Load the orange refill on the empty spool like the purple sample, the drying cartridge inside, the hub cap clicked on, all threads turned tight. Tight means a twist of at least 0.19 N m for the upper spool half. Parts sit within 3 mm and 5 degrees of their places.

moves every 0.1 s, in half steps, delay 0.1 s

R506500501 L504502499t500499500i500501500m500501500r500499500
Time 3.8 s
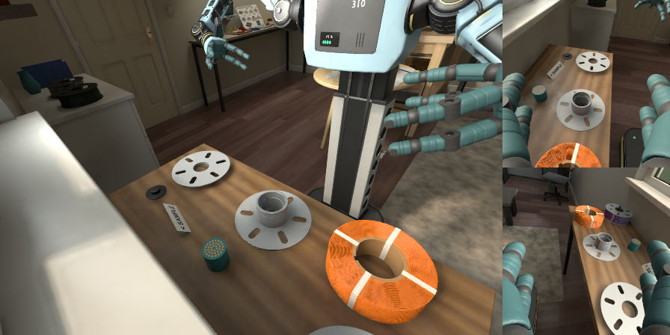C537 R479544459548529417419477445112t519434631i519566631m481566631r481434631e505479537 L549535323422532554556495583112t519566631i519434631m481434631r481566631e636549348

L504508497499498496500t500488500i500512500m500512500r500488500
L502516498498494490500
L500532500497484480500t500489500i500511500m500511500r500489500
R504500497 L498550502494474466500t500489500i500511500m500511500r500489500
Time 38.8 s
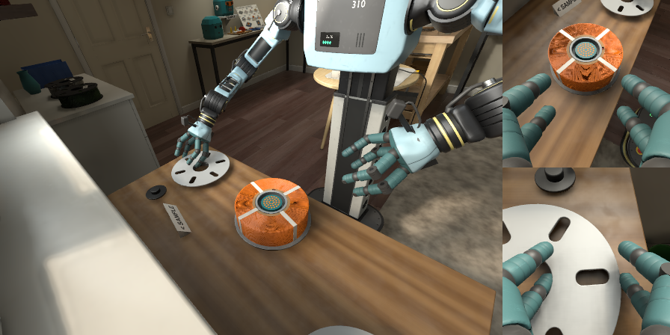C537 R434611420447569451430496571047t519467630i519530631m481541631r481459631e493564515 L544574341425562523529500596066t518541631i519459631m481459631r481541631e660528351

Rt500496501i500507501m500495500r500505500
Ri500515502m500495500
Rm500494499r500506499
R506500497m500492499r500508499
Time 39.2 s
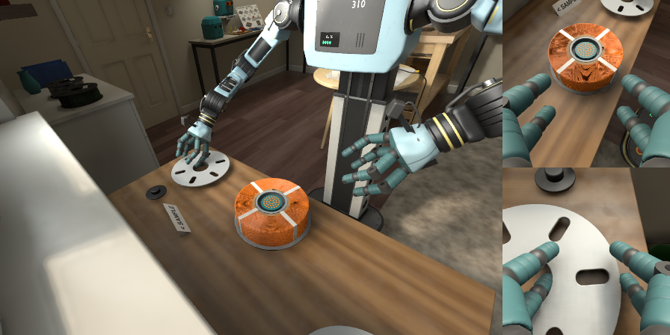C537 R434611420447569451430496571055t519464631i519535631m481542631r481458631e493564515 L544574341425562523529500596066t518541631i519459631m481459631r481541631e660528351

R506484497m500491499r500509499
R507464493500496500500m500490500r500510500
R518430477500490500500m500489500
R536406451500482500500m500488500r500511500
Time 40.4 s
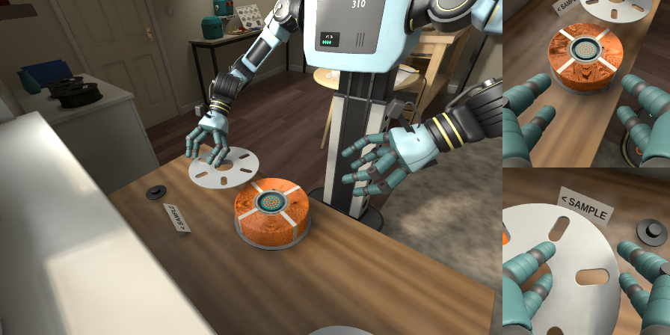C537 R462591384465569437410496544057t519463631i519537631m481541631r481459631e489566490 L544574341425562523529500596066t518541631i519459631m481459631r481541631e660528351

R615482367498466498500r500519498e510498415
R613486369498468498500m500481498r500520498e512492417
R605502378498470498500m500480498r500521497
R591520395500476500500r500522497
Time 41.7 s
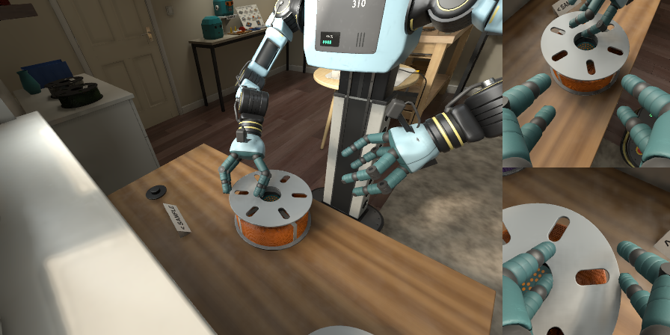C537 R487594355482569429402496521057t519463631i519537631m481541631r481459631e497567465 L544574341425562523529499596066t518541631i519459631m481459631r481541631e660528351

hold
R502502500m500472495r500529495
R500502500m500471495r500530494
Rm500471494r500531494
Rm500470494
Rm500469494r500532493
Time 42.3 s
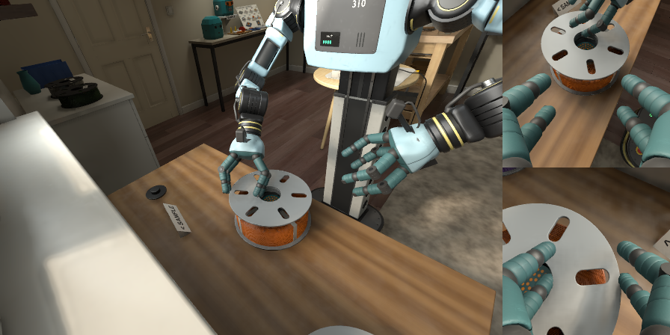C537 R487594355482569429402496521057t519463631i519537631m481541631r481459631e497567466 L544574341425562523529499596066t518541631i519459631m481459631r481541631e660528351

hold
Rm500468493r500533493
Rr500534493
R504502497502500498500m500467493r500534492
R506504497504500497500m500466492r500535492
R507504495505500495500
R507504495505500495500m500465492r500536491
R507506495505500495500m500465491r500537491
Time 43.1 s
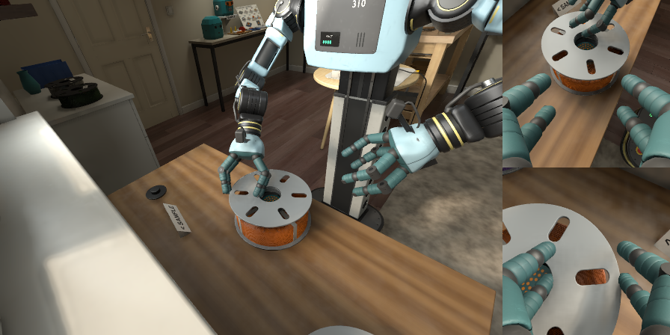C537 R487594354484570431402498521057t519463631i519537631m481541631r481459631e497566465 L544574341425562523529499596066t518541631i519459631m481459631r481541631e660528351

R506512497m500464491
R504516499m500463491r500538490
R504518499
R502516500m500462490r500539490
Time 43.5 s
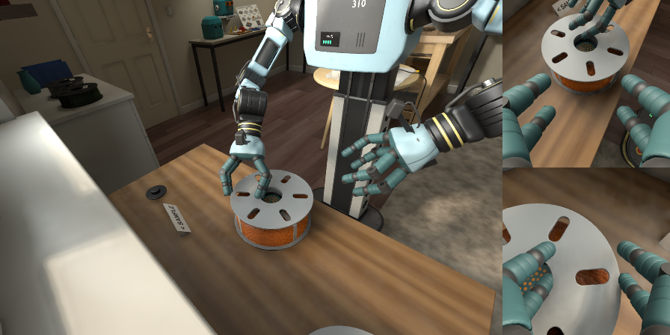C537 R488596354485572432402499521057t519463631i519537631m481541631r481459631e498566464 L544574341425562523529499596066t518541631i519459631m481459631r481541631e660528351

R502514498r500540489
R502512498m500461490
Rm500461489r500541489
Rm500460489
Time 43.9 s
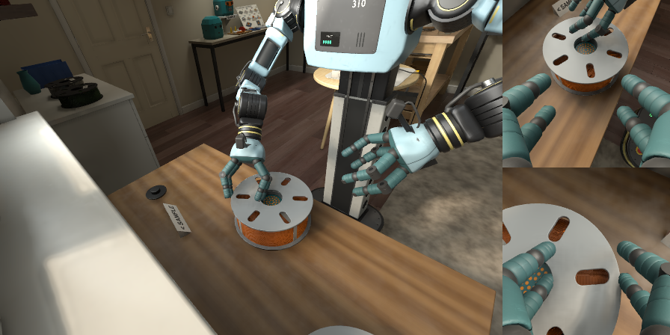C537 R487598354485572432402499521057t519463631i519537631m481541631r481459631e498567464 L544574341425562523529499596066t518541631i519459631m481459631r481541631e660528351

hold
Rr500542488
Rm500459489
Rm500459488
R504502499t500489500i500511500m500468494r500533494
R504500499m500469495r500532495
R504496499m500471496r500531495
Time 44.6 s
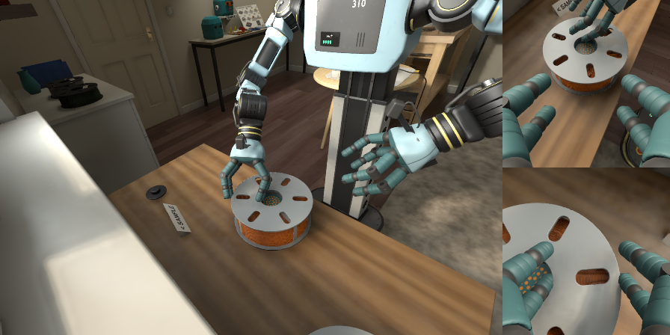C537 R488598354485572432402499521075t519454631i519545631m481541631r481460632e498567464 L544574341425562523529499596066t518541631i519459631m481459631r481541631e660528351

R504492497m500471496r500529496
R502480502500498502500m500472497r500528496
R502464510499496504500t500499500m500474497r500526496
R501458532498490513500m500475497r500525497e460494560
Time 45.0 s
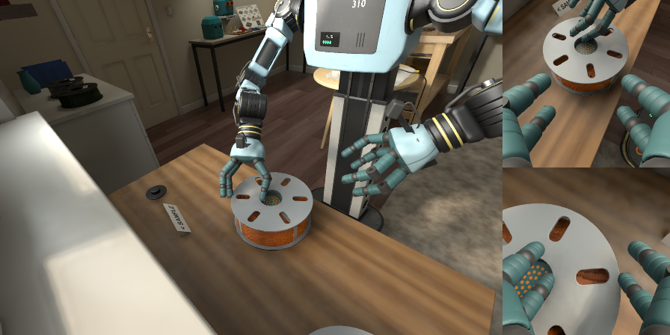C537 R487596355485572432402498520079t519453631i519548631m481540632r481459632e498567464 L544574341425562523529499596066t518541631i519459631m481459631r481541631e660528351

R503466562496482521500m500477497r500525497e452498596
R505488578496478523500m500479497r500523497
R504502570497478521500m500480497r500522497
R511510551m500481498r500521497
